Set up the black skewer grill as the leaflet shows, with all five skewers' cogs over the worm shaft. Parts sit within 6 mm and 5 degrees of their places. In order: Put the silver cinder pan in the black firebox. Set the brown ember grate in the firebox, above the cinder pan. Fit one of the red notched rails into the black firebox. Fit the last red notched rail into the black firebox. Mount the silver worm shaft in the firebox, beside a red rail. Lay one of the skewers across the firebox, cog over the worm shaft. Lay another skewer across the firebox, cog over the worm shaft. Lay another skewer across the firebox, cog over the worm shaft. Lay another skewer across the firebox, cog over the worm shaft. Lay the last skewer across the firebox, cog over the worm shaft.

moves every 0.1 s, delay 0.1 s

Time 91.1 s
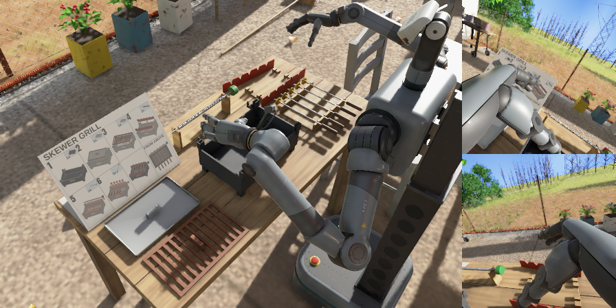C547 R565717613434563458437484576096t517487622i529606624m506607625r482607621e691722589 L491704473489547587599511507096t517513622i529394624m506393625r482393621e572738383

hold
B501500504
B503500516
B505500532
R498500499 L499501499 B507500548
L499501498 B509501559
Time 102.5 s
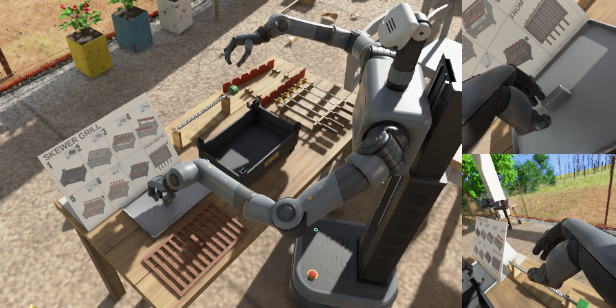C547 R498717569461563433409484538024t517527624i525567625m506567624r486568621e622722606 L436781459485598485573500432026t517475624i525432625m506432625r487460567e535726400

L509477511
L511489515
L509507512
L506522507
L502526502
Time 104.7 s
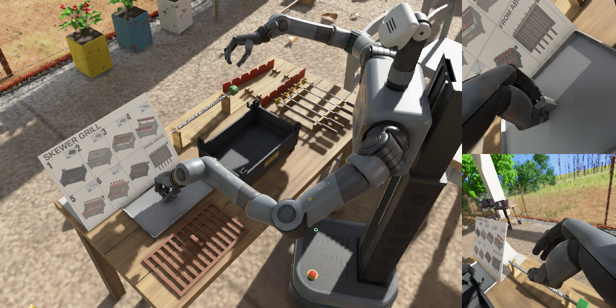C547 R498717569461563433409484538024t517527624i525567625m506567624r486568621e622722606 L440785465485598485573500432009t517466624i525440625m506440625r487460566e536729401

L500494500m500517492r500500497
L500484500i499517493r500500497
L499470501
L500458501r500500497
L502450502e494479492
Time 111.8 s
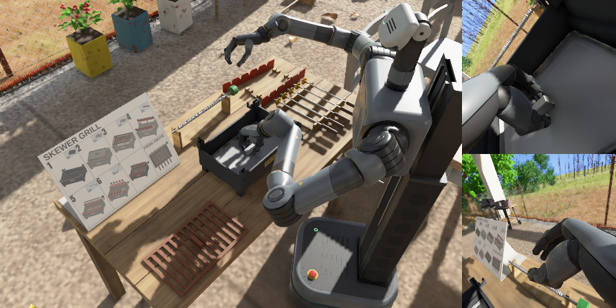C547 R498717569461563433409484538024t517527624i525567625m506567624r486568621e622722606 L513776512486598487570501429026t517474624i525432625m506432625r487460563e531726410

L501486500
L501478500
L501472501r500500501
L501469501e493484502
L501469501
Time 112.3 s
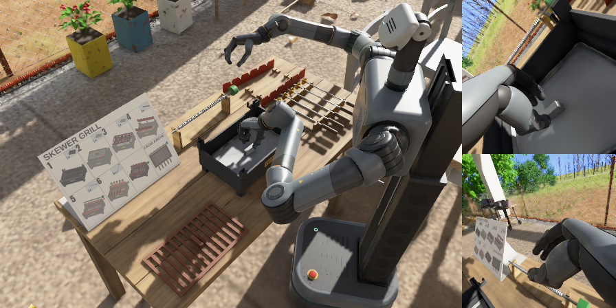C547 R498717569461563433409484538024t517527624i525567625m506567624r486568621e622722606 L514766513485598487570501429026t517475624i525432625m506432625r487460566e529723410

L501468501
L502468501
L502466500500501499500
L501463500
L500466500
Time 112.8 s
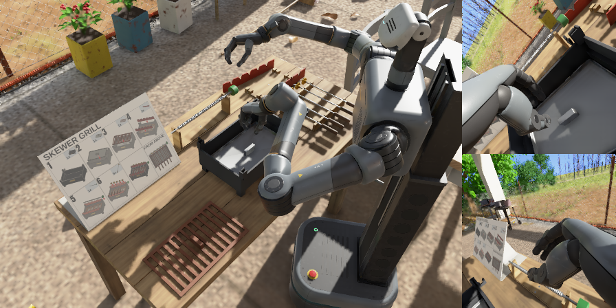C547 R498717569461563433409484538024t517527624i525567625m506567624r486568621e622722606 L514748513486598487570501428026t517475624i525432625m506432625r487460567e526715411

L500475500
L500485500
hold
L500499500
hold
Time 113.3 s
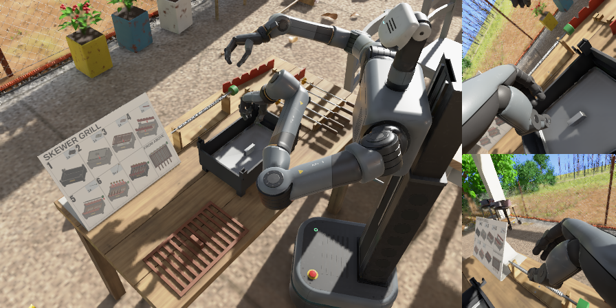C547 R498717569461563433409484538024t517527624i525567625m506567624r486568621e622722606 L514738513486598487570501428026t517475624i525432625m506432625r487460567e525710413

hold
L499500500e499495499
L495500501501500500500e500497498
L488500501503499501500e501499496
L479500502505499502500
L469500501507499503500
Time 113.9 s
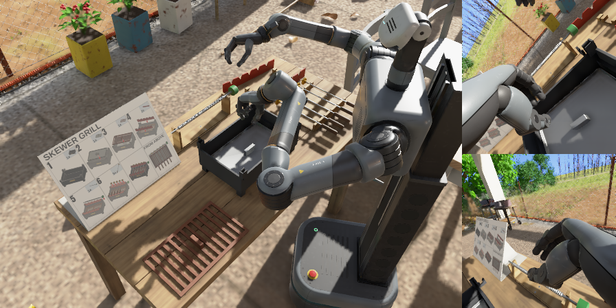C547 R498717569461563433409484538024t517527624i525567625m506567624r486568621e622722606 L511738514485598490570503429026t517475624i525432625m506432625r487460567e525709412

L459500500509499504500
L451500496510499506500e506503484
L444499491510499509500e507501481
L437499484509500511500e509503478
L432499475508500514500e510504478
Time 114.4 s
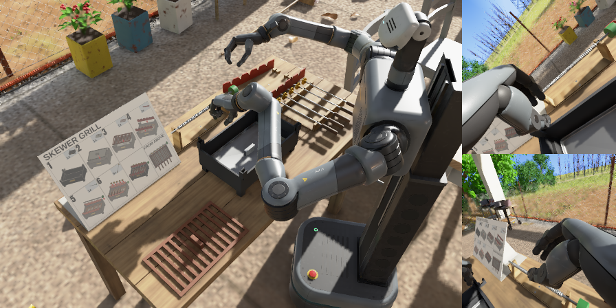C547 R498717569461563433409484538024t517527624i525567625m506567624r486568621e622722606 L484738512474596506570523432026t517475624i525432625m506432625r487460567e527711404

L429498465507501517500e512504476
L430499455504502518500e514503474
L434500446501503520500e515503475
L440501438498505521500e516501475
L448503431494507520500e517500475
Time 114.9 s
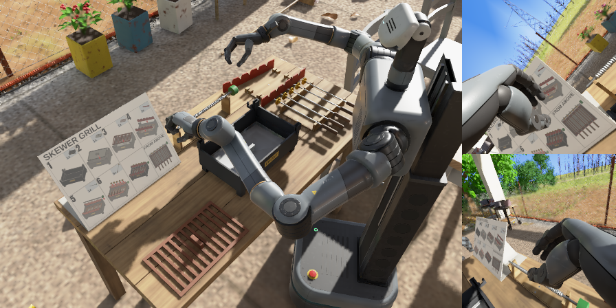C547 R498717569461563433409484538024t517527624i525567625m506567624r486568621e622722606 L446737489445583514555548431026t517475624i525432625m506432625r487460567e534712392

L457505426490507519500e517500477
L467508424488508518500e516498479
L477510424486510516500
L487513425484511512500
L494513427483511509500
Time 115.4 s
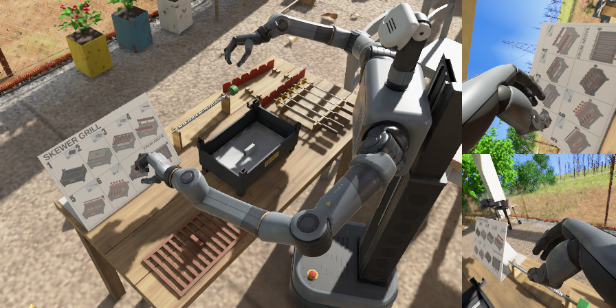C547 R498717569461563433409484538024t517527624i525567625m506567624r486568621e622722606 L427741448423564508526543414026t517475624i525432625m506432625r487460567e543711379

L501514431483510507500
L507515435484510504500e515494487
L511513441485509502500e513496489
L513512448487508500500e511495491
L514510456489507499500e509494492
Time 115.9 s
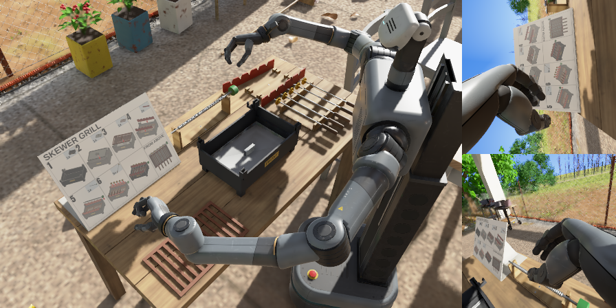C547 R498717569461563433409484538024t517527624i525567625m506567624r486568621e622722606 L429748412419558505506516401026t517475624i525432625m506432625r487460567e552707371

L513507464491506499500e507495494
L510505474494504498500
L506503484496502499500
L503503492498501499500
hold
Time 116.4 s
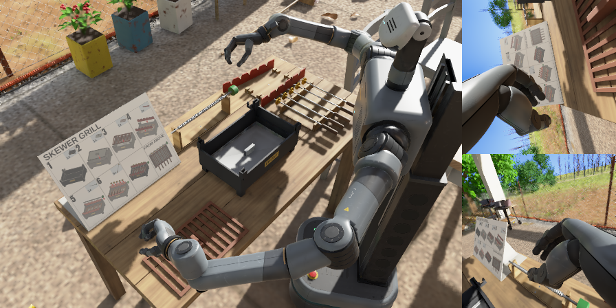C547 R498717569461563433409484538024t517527624i525567625m506567624r486568621e622722606 L435752397420560504497503400026t517475624i525432625m506432625r487460567e555705368

hold
hold
hold
hold
L508497503499503499500
L517495506499507499500
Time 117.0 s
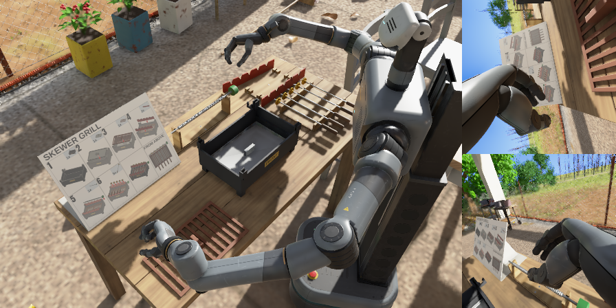C547 R498717569461563433409484538024t517527624i525567625m506567624r486568621e622722606 L435752397421561505497503400026t517475624i525432625m506432625r487460567e555705368

L525500509499511498500
L529507511498514497500
L529512511498516496500
L527513510498517496500
L526514510498517496500
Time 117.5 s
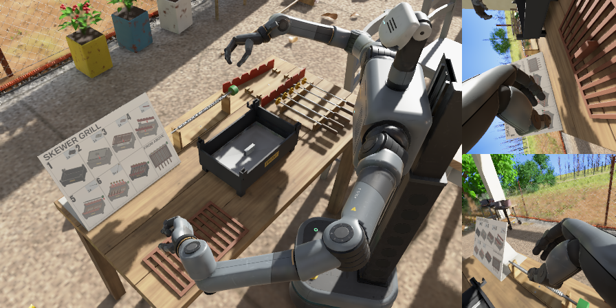C547 R498717569461563433409484538024t517527624i525567625m506567624r486568621e622722606 L450755403427565521473501404026t517475624i525432625m506432625r487460567e560701365

L525515510497517496500
L524517510497517496500
L524518511498517496500
L523520512498516497500
L521521511498515497500
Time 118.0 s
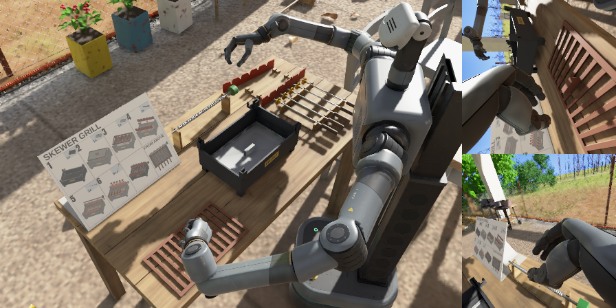C547 R498717569461563433409484538024t517527624i525567625m506567624r486568621e622722606 L464764409442571539444499417026t517475624i525432625m506432625r487460567e559703366

L515520509499511497500
L509516507499507498500
L504510504499504499500
L501503501
hold
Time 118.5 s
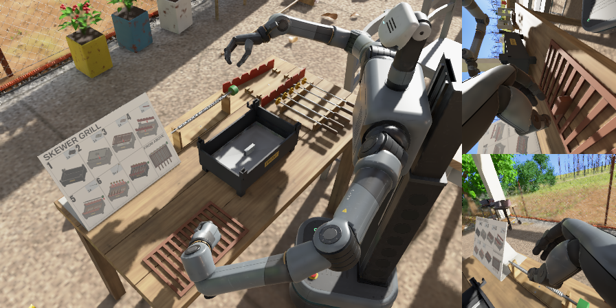C547 R498717569461563433409484538024t517527624i525567625m506567624r486568621e622722606 L470772413451574546432500427026t517475624i525432625m506432625r487460567e556707368

hold
L498509502500500499500
L496519505499499498500
L495524506
L494523506
L495518505
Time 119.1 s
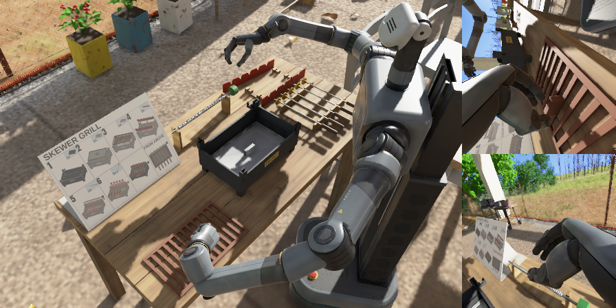C547 R498717569461563433409484538024t517527624i525567625m506567624r486568621e622722606 L469779414452575545432501427026t517475624i525432625m506432625r487460567e553711371

L497513503
L499507501
L499503500
hold
hold
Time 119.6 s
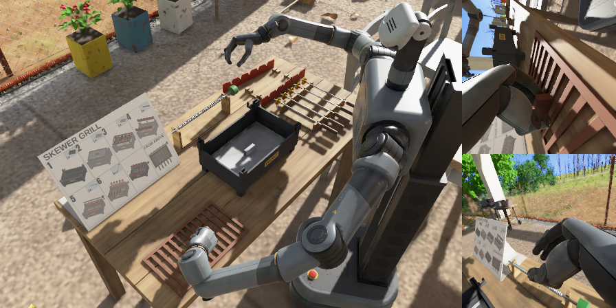C547 R498717569461563433409484538024t517527624i525567625m506567624r486568621e622722606 L467785416452575545432500427027t517475624i525431625m506431625r487460567e551715374

Lt500497500
Lt500495500
hold
Lt500496500
Lt500496500
Lt500496500
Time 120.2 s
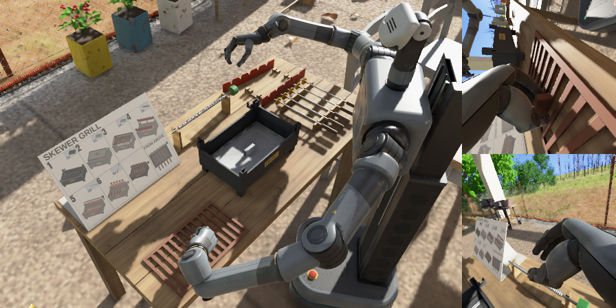C547 R498717569461563433409484538024t517527624i525567625m506567624r486568621e622722606 L467785416452575545432500427022t517469624i525431625m506431625r487460567e551715374

Lt500496500
Lt500496500
Lt500496500
Lt500496500
Lt500496500
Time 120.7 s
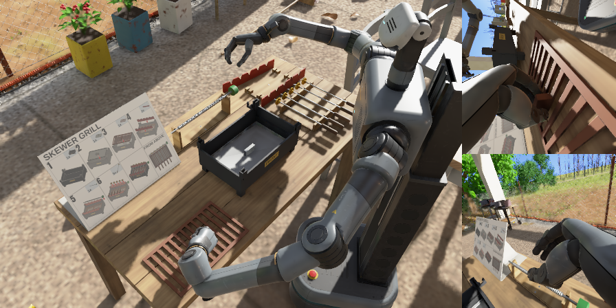C547 R498717569461563433409484538024t517527624i525567625m506567624r486568621e622722606 L467785416452575545432500427016t517463624i526431625m506431625r487460567e551715374

Lt500496500
Lt500496500
Lt500498499i500503499m500503499
Lt501486494i499509498m500509497r500500498
Lt503475487i499515495m500515494r500500497
L500498500t504470484i499518495m500517493
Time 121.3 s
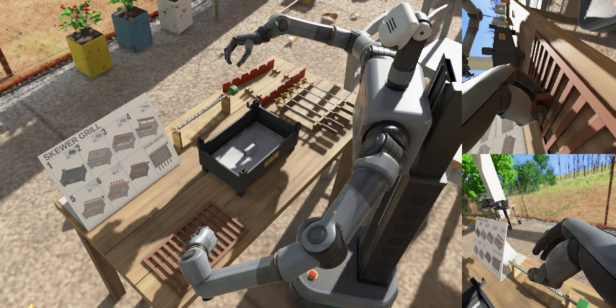C547 R498717569461563433409484538024t517527624i525567625m506567624r486568621e622722606 L467785416452575545432500427009t517458623i525433624m506432625r487460566e551715374

L500489500r500500497
L500478500r500500497
L500462501500500500500
L504451504499501499500r500500497
L506444508498501499500
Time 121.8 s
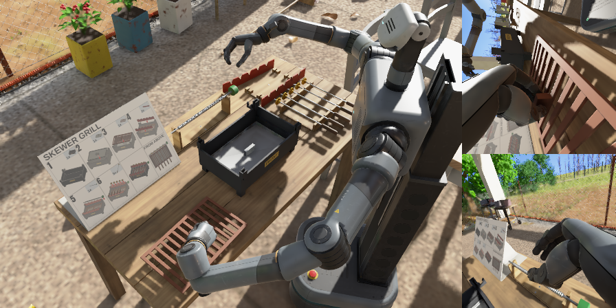C547 R498717569461563433409484538024t517527624i525567625m506567624r486568621e622722606 L467775416452576544432500426008t517457622i525433625m506433624r487460561e552711372

L508444513497501498500
L510446519497501498500i499517494r500499497
L513450525497501498500
L517455531497501497500
L520459536497501497500
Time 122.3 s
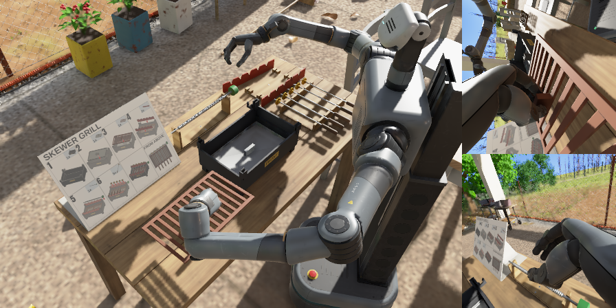C547 R498717569461563433409484538024t517527624i525567625m506567624r486568621e622722606 L472748426455580539431497427008t517458623i525433625m506433624r487459557e556696367

L522465540496501497500r500498499
L523471543496501497500
L524476545496501497500
L525480546497501497500e491493507
L526484547497500496500e487494510
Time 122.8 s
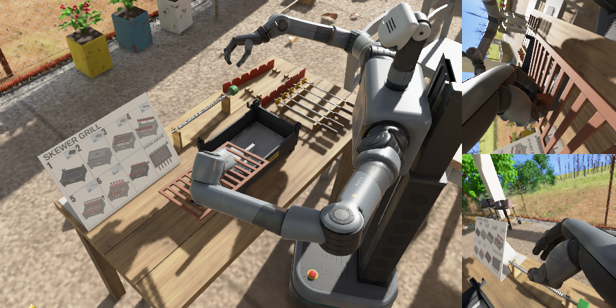C547 R498717569461563433409484538024t517527624i525567625m506567624r486568621e622722606 L484733449460586533430495429008t517458623i525433625m506433624r486457556e555689368

L527488548496501496500
L526491549496501497500
L526494549496501497500
L527496548497501497500
L527498548497500497500
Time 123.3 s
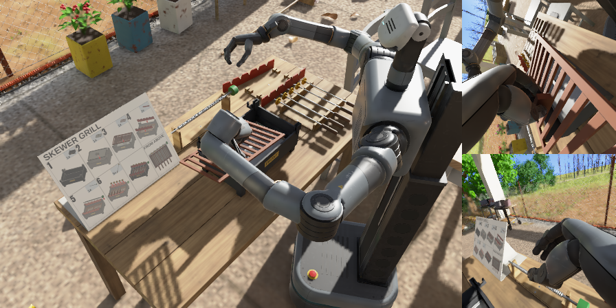C547 R498717569461563433409484538024t517527624i525567625m506567624r486568621e622722606 L498730475466590526429493430008t517458623i525433625m506433624r486457556e545688376

L527501548497500498500
L526503548497501498500
L525505546498501498500
L523506542498500498500
L519506531
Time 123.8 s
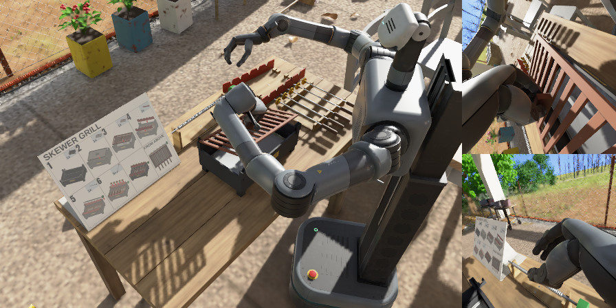C547 R498717569461563433409484538024t517527624i525567625m506567624r486568621e622722606 L511733501470593520428492431008t517458623i525433625m506433624r486457556e531689393

L513505521500501499500
L507502509
Lt505472485
hold
hold
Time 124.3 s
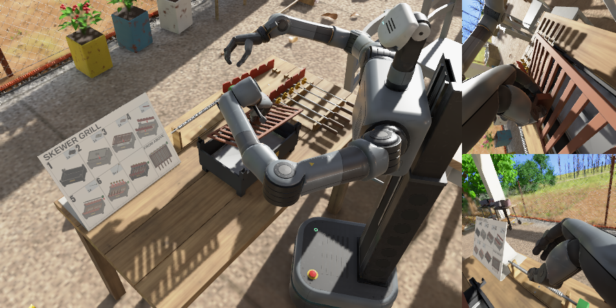C547 R498717569461563433409484538024t517527624i525567625m506567624r486568621e622722606 L516736509471594520428492432008t517458623i525433625m506433624r486457556e527690401

hold
hold
hold
L501496499
hold
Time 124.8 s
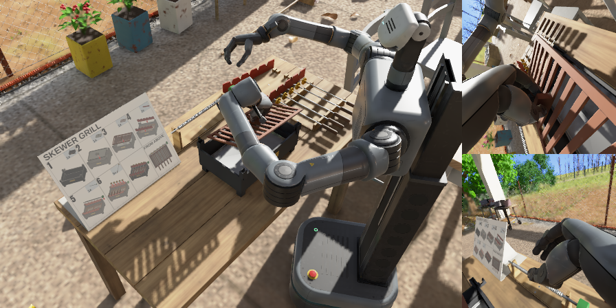C547 R498717569461563433409484538024t517527624i525567625m506567624r486568621e622722606 L516736509471594520428492432008t517458623i525433625m506434624r486457556e527690401

hold
hold
L500504502498500499500
L498512504497500498500
L497517506497500497500
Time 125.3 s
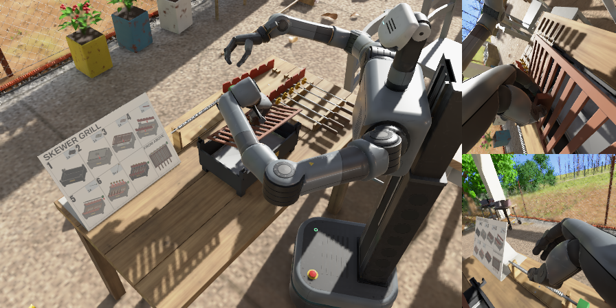C547 R498717569461563433409484538024t517527624i525567625m506567624r486568621e622722606 L515738510472594518427491432008t517458623i525433625m506434624r486457556e526691402

L498518507497500498500
L499520509498500499500
L499521510501499499500
L497522506504499498500
L495523500507499498500
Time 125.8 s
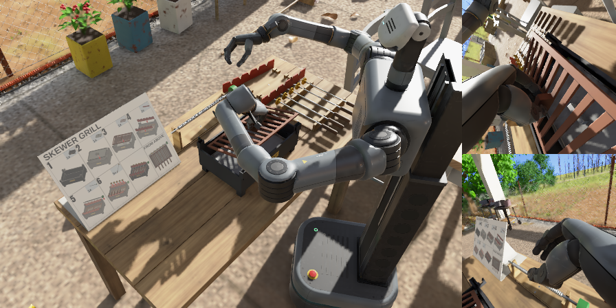C547 R498717569461563433409484538024t517527624i525567625m506567624r486568621e622722606 L514750515475595516428493431008t518458623i525433625m506435624r486457556e524696408

L497521494511499503500
L501519491514500508500t503471484m500512495
L505516491514500511500e515515471
L506513493512500512500e514511476
L506510495510500510500e512510482
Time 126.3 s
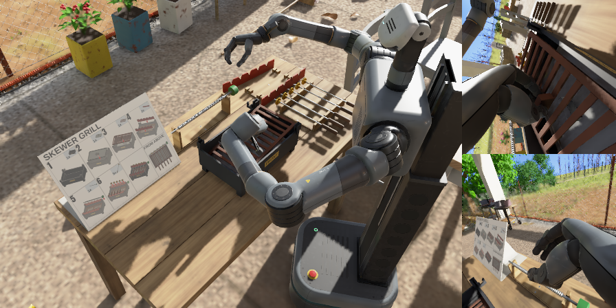C547 R498717569461563433409484538024t517527624i525567625m506567624r486568621e622722606 L513762512465586537428501431008t518459623i525434624m506436623r486457556e529707398

L505508496507500507500
L503507497504500505500
L503510498
Lm500510496
L501509499
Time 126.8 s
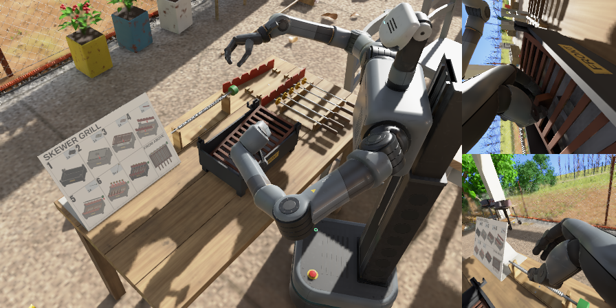C547 R499717569461563433409484538024t517527624i525567625m506567624r486568621e622722606 L515764512456577546428501430008t517460623i525434624m506437623r486457556e534712391

hold
L501509499498501500500
R500500501 L501508500
hold
L503504501500501498500
L504500503501501497500
L505496504502501497500t504469484m500509497
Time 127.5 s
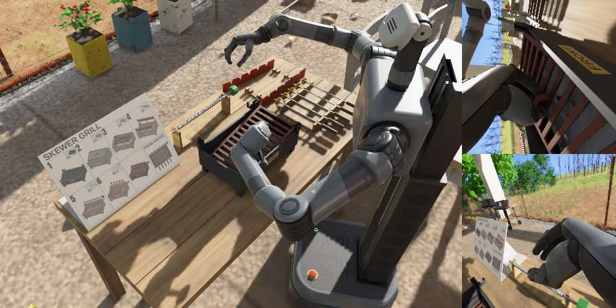C547 R499717569461563433409484538024t517527624i525567625m506567624r486568621e622722606 L515764512457577547428502431008t517460623i525434624m506437623r486457556e535712391

L505492504502500497500
L503488502502500498500
R500499499 L502484501
L502485499501500499500
L501487499t503471485i499518494m500513495
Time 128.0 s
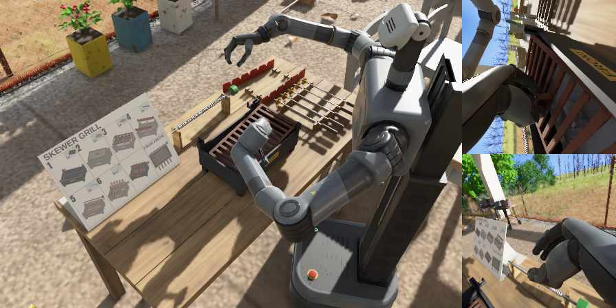C547 R498717569461563433409484538024t517527624i525567625m506567624r486568621e622722606 L516761513460577550428508431008t517458622i525433624m506435624r486457556e535713391

L501491500
hold
hold
hold
L500498496503499500500
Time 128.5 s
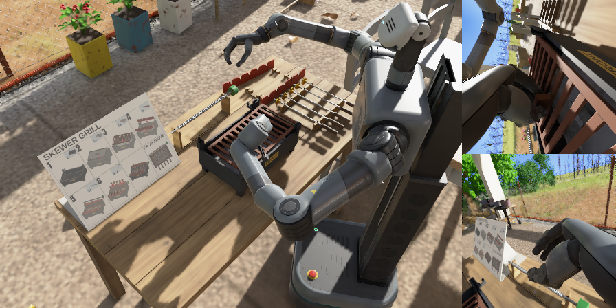C547 R498717569461563433409484538024t517527624i525567625m506567624r486568621e622722606 L516758513461577550428508431008t516458622i525434624m506434625r486457556e535712390

L498499493505499500500
L495499490505499500500t505472486
L493500489
L494503492500500501500
L497506495499500502500
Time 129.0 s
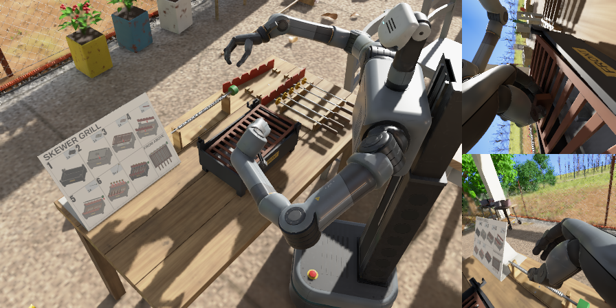C547 R498717569461563433409484538024t517527624i525567625m506567624r486568621e622722606 L514758510460574554429512431008t516458622i525434624m506434625r486457556e539715386

L499508498498500502500
L501509499498500502500
L502508500498500503500
L502507500497500503500
L502506501497500503500
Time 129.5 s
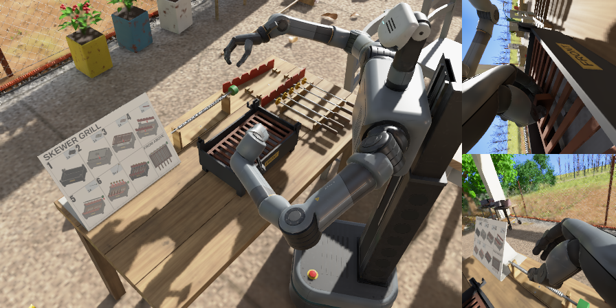C547 R498717569461563433409484538024t517527624i525567625m506567624r486568621e622722606 L513764509457574551429507430008t516458622i525434624m506434625r486457556e538716387

L502505501498500502500
L502501500
Lt506472486m500514494
L502498499500500500500
hold
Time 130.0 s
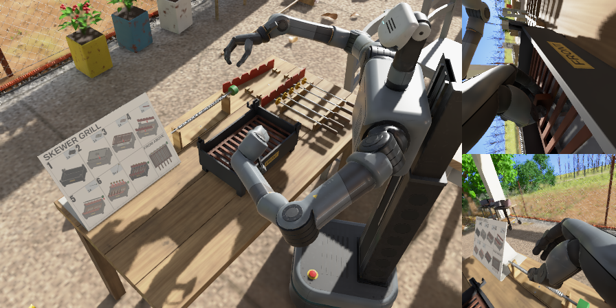C547 R498717569461563433409484538024t517527624i525567625m506567624r486568621e622722606 L513767509455575549429502430008t516458622i525434624m506434625r486457556e537715388

hold
L501500500t504478490i499513496m500511496
Lt501492498i500505499m500504499
Lt500501500i500499500m500499500
Lt500501500i500499500m500499500
Lt500501500i500498500m500498500
Lt500502500i500498500m500498500
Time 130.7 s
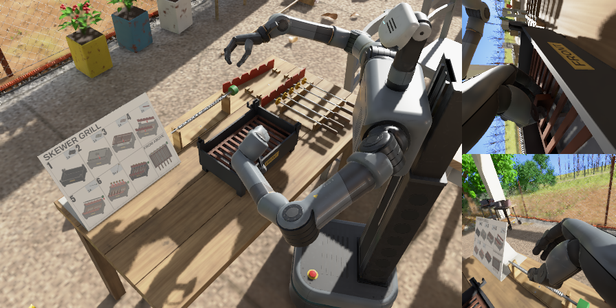C547 R498717569461563433409484538024t517527624i525567625m506567624r486568621e622722606 L513767509455575549429502430012t516461623i525432625m506432625r486457556e537715388

Lt500507500i501494500m500494500r500501502
Lt501518500i501491500m500492500r500502505
Lt501516500i501494500m500495500r500503506
Li500498500m500499499r500502507
L500498499t500504500i500502500m500503499r500501505
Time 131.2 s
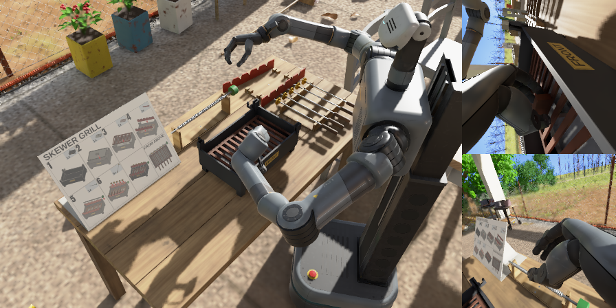C547 R498717569461563433409484538024t517527624i525567625m506567624r486568621e622722606 L513767509455575549429502430035t517476623i526424625m506425625r487459561e537715388

L501489498i500504500m500503500r500500504
L502479497
L503471496
L504466494
L503464485501500501500
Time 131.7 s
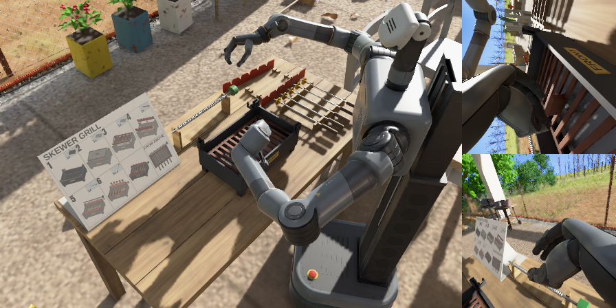C547 R498717569461563433409484538024t517527624i525567625m506567624r486568621e622722606 L514757508455575549429502430034t517478623i526428625m506428625r487460566e537710386

L503464474
L502469463501500501500
R501499499 L500476454502501501500
L499482449502501501500
L499487448502500502500
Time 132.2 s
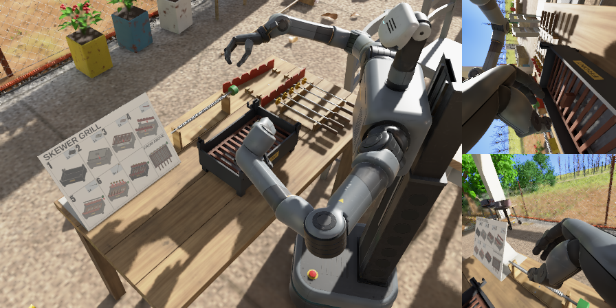C547 R498717569461563433409484538024t517527624i525567625m506567624r486568621e622722606 L515740489454573551428503430034t517478623i526428625m506428625r487460566e549700372

L499490447502500502500
L499491446502500502500
L499493446502500502500
R501500501 L499495448502500502500e542429510
L498496448502500502500e534440517
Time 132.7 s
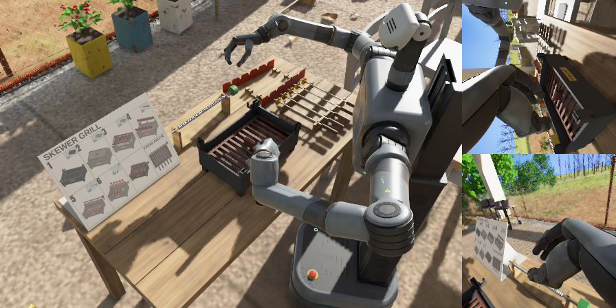C547 R498717569461563433409484538024t517527624i525567625m506567624r486568621e622722606 L515735460452570553428504431034t517478623i526428625m506428625r487460566e576677361

L496494446502500503500e530458516
L497496444502500503500
R499500498 L498497443502499502500
L498497444502499502500
L498497445502500502500
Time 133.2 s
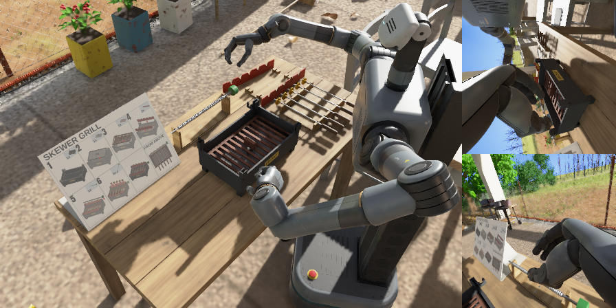C547 R498717569461563433409484538024t517527624i525567625m506567624r486568621e622722606 L515732431449565556428504430034t517478623i526428625m506428625r487460566e591655370

L498497445501500502500
L498498444501500501500
L498498444502500501500
L498498444502500502500
L498498445
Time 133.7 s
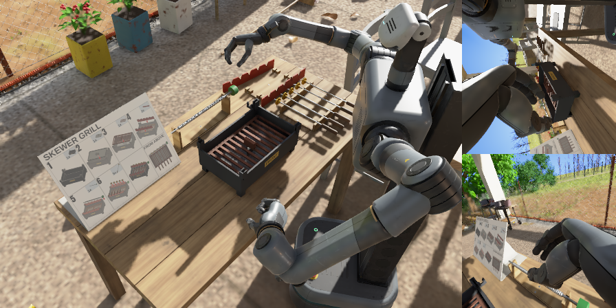C547 R498717569461563433409484538024t517527624i525567625m506567624r486568621e622722606 L514730402447561559428504431034t517478623i526428625m506428625r487460566e593654370

L499497446501500501500
L499496447501500501500
L499497451501499501500
L499497462
L500498475500500500500
